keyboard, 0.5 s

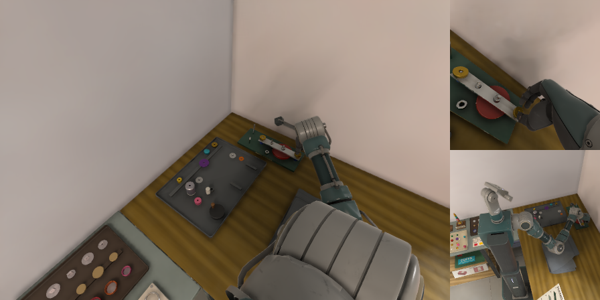R 298 606 546, 0 100 1, 56 -1 83, 15, tips 15 32 124, 24 61 125, 6 61 125, -10 40 66, -22 40 58. Base. Head -46 48. Camera 683, 0 75 67, 100 0 0

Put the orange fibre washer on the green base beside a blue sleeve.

> a1 r36 x1 little 0 -1 1
